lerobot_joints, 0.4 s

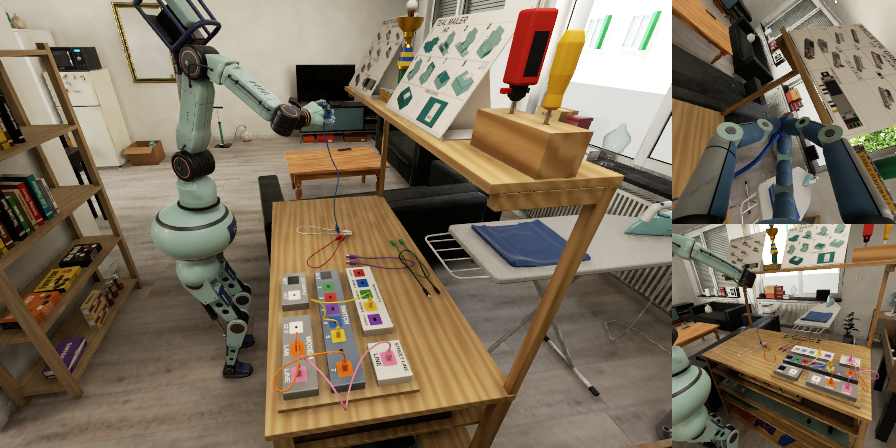R joints 34 10 109 91 84 -62, 517 -47 1347, 64 76 -8, 69 -53 49, 6, tips 0 -13 145, 6 4 144, -11 6 145. Torso joints 315. Base. Camera 354 -1261 1580, 14 86 -50, 99 -16 0
{"j1.pos": 34.4, "j2.pos": 9.5, "j3.pos": 108.8, "j4.pos": 91.4, "j5.pos": 84.1, "j6.pos": -61.6, "grip.pos": 4, "thumb_x.pos": 0.0, "thumb_y.pos": -12.8, "thumb_z.pos": 145.1, "index_x.pos": 6.0, "index_y.pos": 3.9, "index_z.pos": 143.9, "middle_x.pos": -10.5, "middle_y.pos": 6.5, "middle_z.pos": 144.6, "t1.pos": 315.5, "forward.pos": 0.0, "left.pos": 0.0, "turn_left.pos": 0.0}

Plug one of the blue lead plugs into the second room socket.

{"j1.pos": 34.4, "j2.pos": 9.5, "j3.pos": 108.8, "j4.pos": 91.3, "j5.pos": 84.1, "j6.pos": -61.6, "grip.pos": 0, "thumb_x.pos": -1.0, "thumb_y.pos": 2.3, "thumb_z.pos": 135.9, "index_x.pos": 5.0, "index_y.pos": 2.9, "index_z.pos": 142.9, "middle_x.pos": 4.6, "middle_y.pos": -11.2, "middle_z.pos": 130.6, "t1.pos": 315.5, "forward.pos": 0.0, "left.pos": -0.2, "turn_left.pos": 0.0}
